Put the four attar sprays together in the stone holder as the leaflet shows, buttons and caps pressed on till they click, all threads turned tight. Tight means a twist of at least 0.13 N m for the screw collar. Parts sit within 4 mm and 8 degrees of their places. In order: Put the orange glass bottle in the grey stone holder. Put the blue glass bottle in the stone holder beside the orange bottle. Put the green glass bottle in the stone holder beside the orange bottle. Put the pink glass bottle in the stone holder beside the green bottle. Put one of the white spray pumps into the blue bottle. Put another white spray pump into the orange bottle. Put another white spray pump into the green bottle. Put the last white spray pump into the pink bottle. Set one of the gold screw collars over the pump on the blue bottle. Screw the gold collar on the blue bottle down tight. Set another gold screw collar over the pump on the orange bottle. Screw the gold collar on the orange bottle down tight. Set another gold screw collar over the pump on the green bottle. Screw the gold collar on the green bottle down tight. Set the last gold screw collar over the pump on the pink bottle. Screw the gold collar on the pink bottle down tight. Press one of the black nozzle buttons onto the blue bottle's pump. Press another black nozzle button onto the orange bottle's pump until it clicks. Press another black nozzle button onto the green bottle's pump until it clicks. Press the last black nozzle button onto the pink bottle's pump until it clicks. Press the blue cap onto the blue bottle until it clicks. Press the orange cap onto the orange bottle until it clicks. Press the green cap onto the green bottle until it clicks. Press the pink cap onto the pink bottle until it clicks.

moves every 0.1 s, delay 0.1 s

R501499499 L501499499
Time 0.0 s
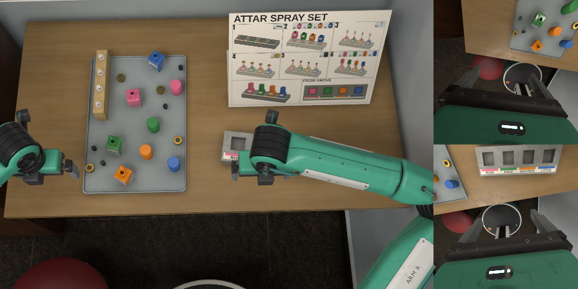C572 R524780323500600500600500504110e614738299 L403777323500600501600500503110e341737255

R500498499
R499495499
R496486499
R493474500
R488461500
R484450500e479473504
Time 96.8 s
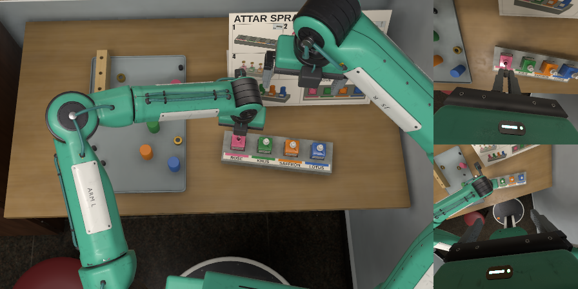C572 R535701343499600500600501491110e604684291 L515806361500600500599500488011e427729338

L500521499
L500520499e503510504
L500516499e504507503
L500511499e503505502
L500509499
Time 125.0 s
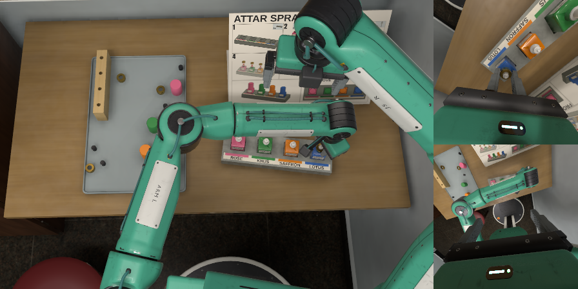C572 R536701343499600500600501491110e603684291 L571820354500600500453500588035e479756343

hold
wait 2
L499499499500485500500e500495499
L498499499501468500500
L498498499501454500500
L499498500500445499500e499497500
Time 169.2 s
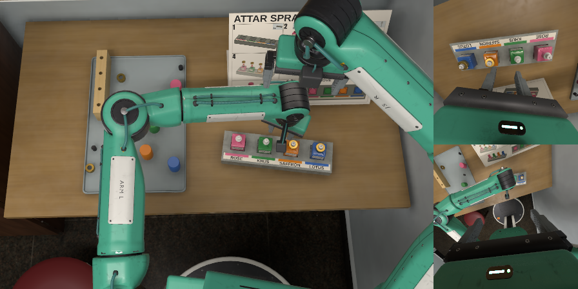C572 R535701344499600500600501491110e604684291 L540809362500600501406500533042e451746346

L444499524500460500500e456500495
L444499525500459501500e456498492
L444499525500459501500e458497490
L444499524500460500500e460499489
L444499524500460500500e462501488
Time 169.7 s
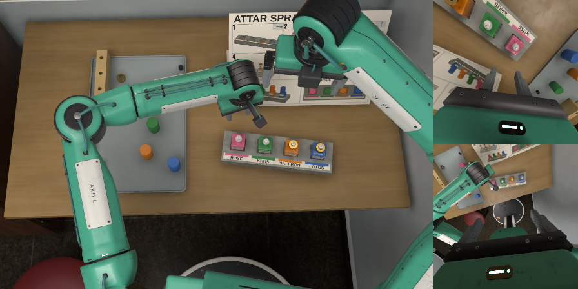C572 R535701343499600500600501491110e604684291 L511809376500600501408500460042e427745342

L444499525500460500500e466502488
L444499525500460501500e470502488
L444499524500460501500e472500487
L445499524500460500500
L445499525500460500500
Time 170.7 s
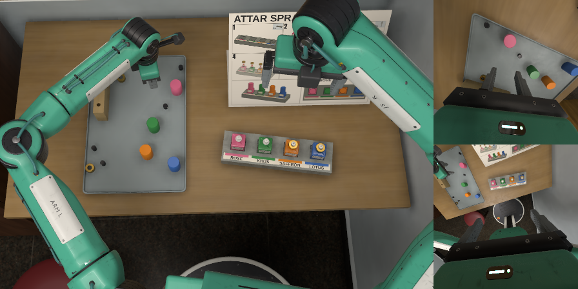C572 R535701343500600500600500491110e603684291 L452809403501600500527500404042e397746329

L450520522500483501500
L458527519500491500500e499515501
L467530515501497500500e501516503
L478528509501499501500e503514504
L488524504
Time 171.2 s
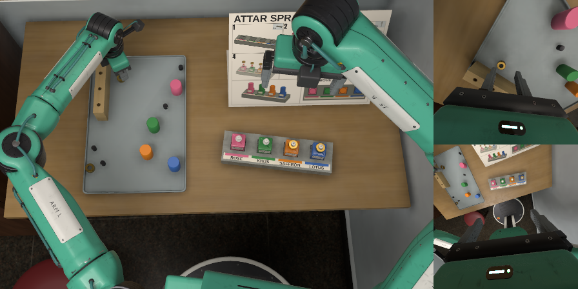C572 R535701344500600500600500491110e603684291 L429822413501600500548499412042e394753328

L496515502
L499508500
hold
hold
hold
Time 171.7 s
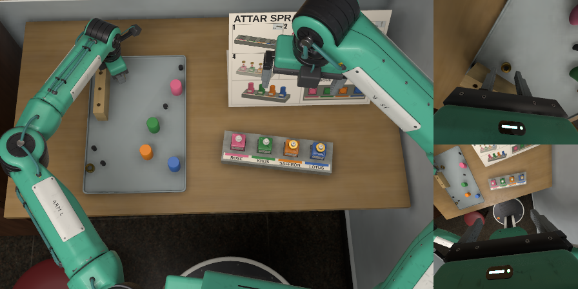C572 R535701343500600500600500491110e604684291 L427829414500600500548500412042e394757328

hold
hold
L502498499
hold
L502498499
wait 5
L502506499
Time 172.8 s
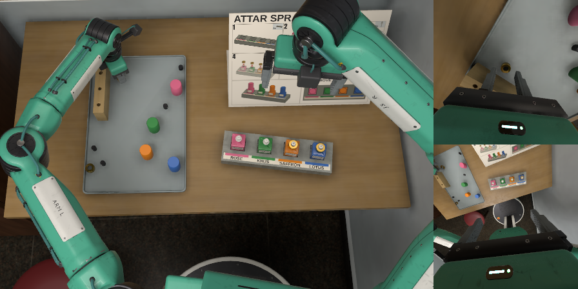C572 R535701343500600500600500491110e604684291 L427829414500600500548500412042e394756328

L502513499
L501517499
L501514499
L501508499
hold
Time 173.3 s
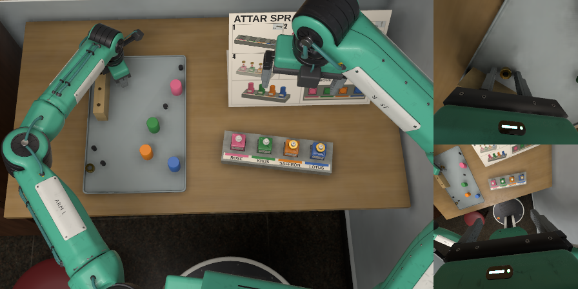C572 R535701344500600500600500491110e604684291 L427836415500600500548500412042e395760329

hold
L501498499500500500472
L501499499
hold
hold
hold
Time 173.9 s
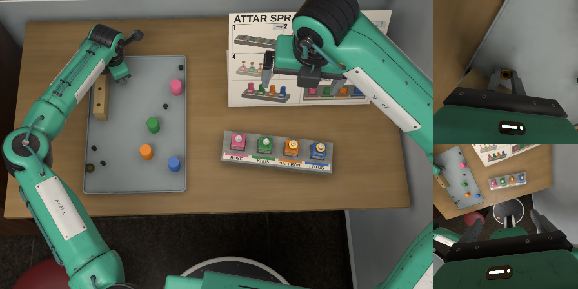C572 R535701343500600500600500491110e604684291 L427836415500600500548500412025e395760329

hold
L502496498
L503491498500499500500
L509480495500495500500
L517470491500491500500e500483498
L529462484500484500500
L539459478500477500500
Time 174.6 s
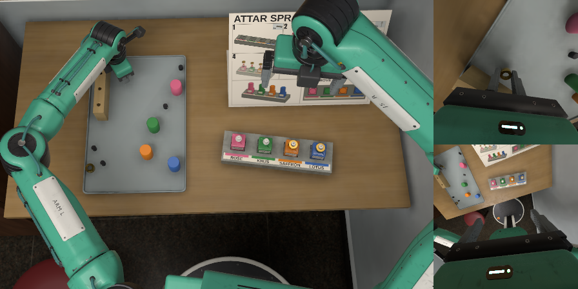C572 R535701344500600500600500491110e604684291 L432827412500600500556500417025e394754328

L549460474500471500500
L555466471500468500500e510480504
L559477469500466500500e515481507
L560487468499465500500e519486510
L560494468499465500500e522490512
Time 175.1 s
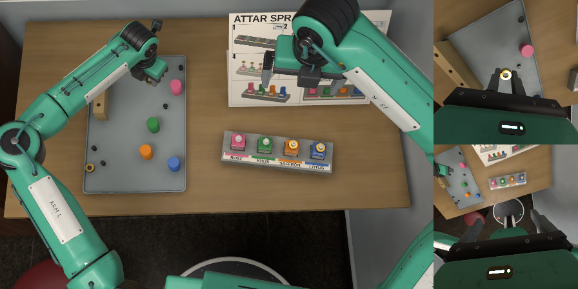C572 R535701343500600500600500491110e603684291 L456811400500600501589501453025e396745328

L560497468500466500500e525491513
L560499468500466500500e529491514
L560499468500465499500e532490514
L560499468500465499500
L559499469500465500500
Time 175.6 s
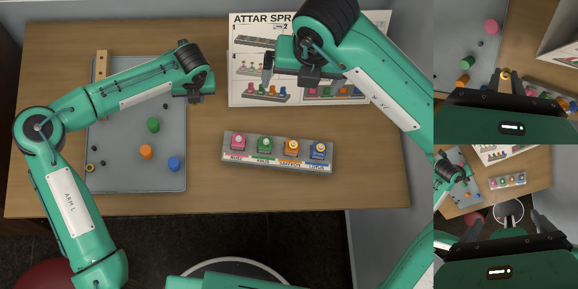C572 R535701343500600500600500491110e603684291 L488810383500600500599500515025e410739335

L559499469500465500500e542491513
L558499469501466500500e545489511
L556499469501467500500e546490509
L553499471500469499500e545492507
L544499476500473499500
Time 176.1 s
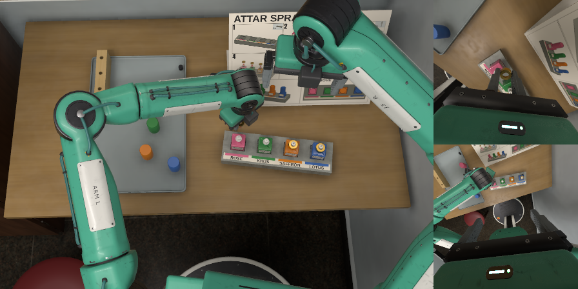C572 R535701343500600500600500491110e603684291 L518810367499600500572500570025e432733341

L533500482500480500500
L521502488500487500500
L511504493500493499500
L504505497
L500504499
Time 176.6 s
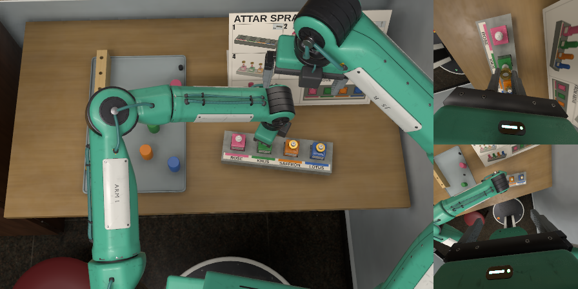C572 R536701343499600500600501491110e603684291 L534811359500600500545500589025e446731342

L500502500
hold
hold
L499499499
hold
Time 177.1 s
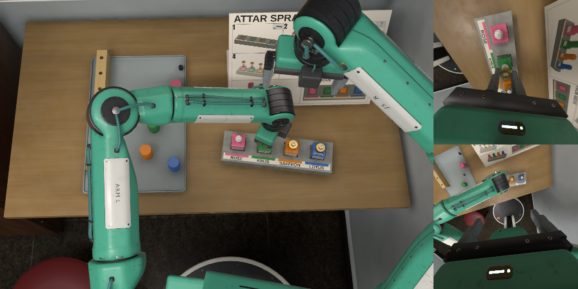C572 R535701343499600500600501491110e603684291 L535813359500600500545500589025e447732342

hold
L499500499
L498500499
hold
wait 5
L500504498501499500500
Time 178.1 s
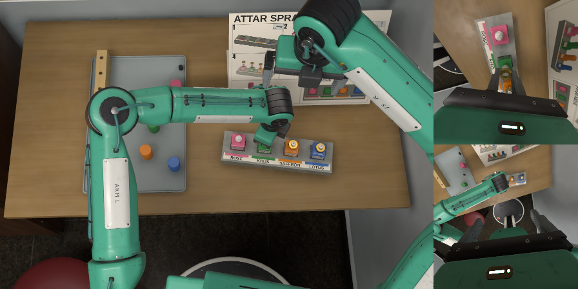C572 R535701343499600500600501491110e603684291 L534813359500600500545500589025e446732342

L500510498
L500512498
L500510499
L500509499
L499508499
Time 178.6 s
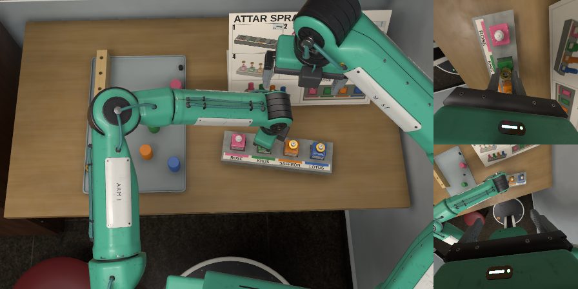C572 R535701343499600500600501491110e603684291 L534818358500600500544500590025e447734343

L499505499
hold
hold
hold
L500502499500515500500e501503501
L500502499500531500500
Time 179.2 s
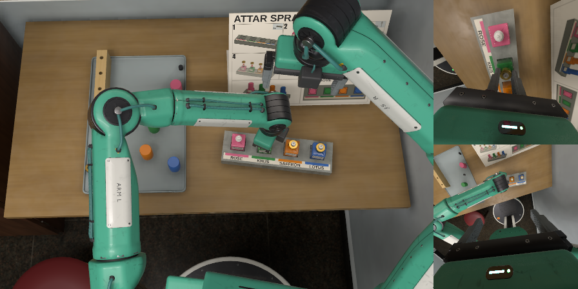C572 R535701343499600500600501491110e603684291 L534819358500600501544499590025e447735343

L500502499500545500500
L500502499500555500500e498512503
L500502499500560500500
L500502499500560500500e500513503
L500502499500560501500
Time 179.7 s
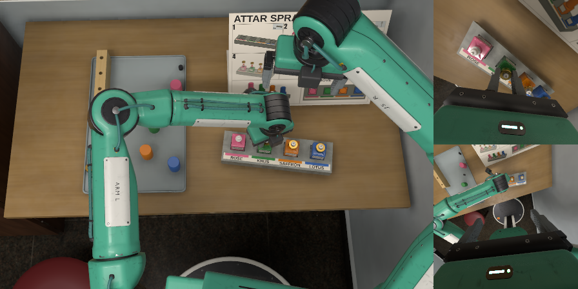C572 R535701343499600500600501491110e604684291 L534819358501600501598499519025e445740345

L500502499500561501500e499510502
L500502499500561500500
L500502499500560500500e499510502
L500502499500560500500
L500502499500561500500e499508501
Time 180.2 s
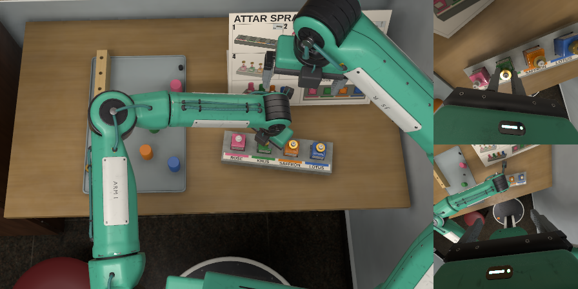C572 R535701343500600500600500491110e604684291 L534819358501600501570500429025e444744345

L500502499500561500500
L500502499501560501500
L500502499501560500500e501509502
L500502499500561500500
L500502499500561500500e500507501
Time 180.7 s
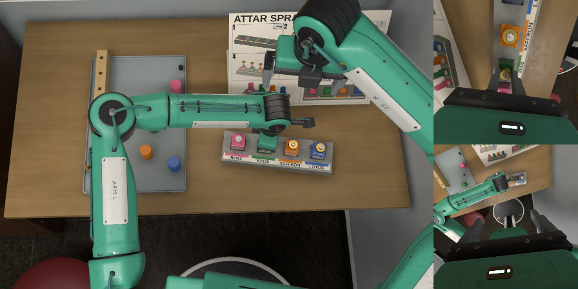C572 R535701343500600500600500491110e603684291 L534819359500600501469501405025e443748346

L500502499500560500500
L500502499500560500500e501508501
L500502499500561500500
L500502498501561500500e501507501
L500502499500560500500
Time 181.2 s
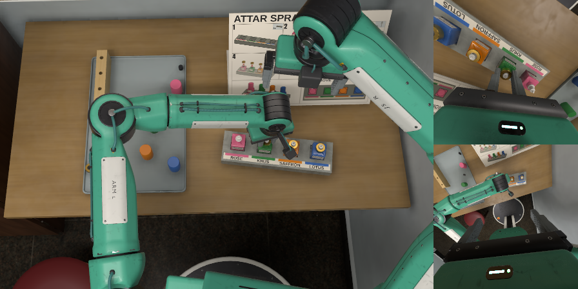C572 R535701343499600500600501491110e604684291 L534819359500600500401500483025e443751346

L500502499500560500500e499504500
L499502499500559500500
L499502499500551500500
L499502499500540500500
L499502499500523500500
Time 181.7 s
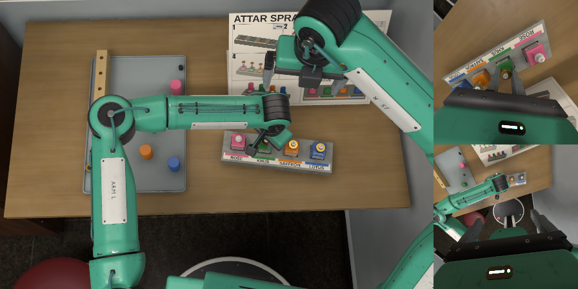C572 R535701343499600500600501491110e603685291 L534819359501600501435500576025e442753346

L499502499500509501510
hold
L500501499
hold
hold
